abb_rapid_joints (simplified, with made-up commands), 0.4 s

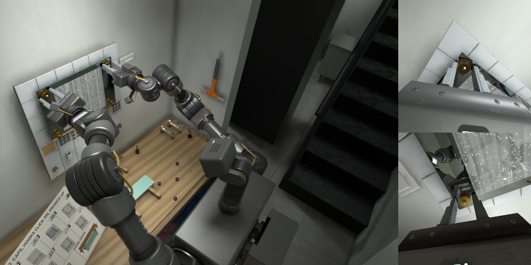R joints 92 19 -35 94 -73 -76 119, 716 -189 650, 100 -6 0, 6 98 18, 35. L joints 146 4 -134 90 -39 -33 -161, 730 79 650, 100 -6 -1, -5 -90 44, 35. Torso joints 761. Base. Camera -57 506 1315, 31 -64 -70, -84 -54 12
T_ROB_R: MoveAbsJ [91.6,19.3,-35.2,94.0,-73.5,-75.6,119.4], v10, fine, tool0;
T_ROB_R: g_MoveTo 35.3;
T_ROB_L: MoveAbsJ [146.2,3.9,-134.4,89.9,-39.1,-33.0,-161.1], v10, fine, tool0;
T_ROB_L: g_MoveTo 35.3;
Set_torso [760.7];
Set_base [0.0,0.0,0.0];

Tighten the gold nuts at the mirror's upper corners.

T_ROB_R: MoveAbsJ [102.3,25.5,-55.2,94.1,-72.7,-66.4,82.9], v200, fine, tool0;
T_ROB_L: MoveAbsJ [137.7,10.9,-118.0,88.7,-47.2,-39.8,-120.0], v200, fine, tool0;
Set_torso [761.6];
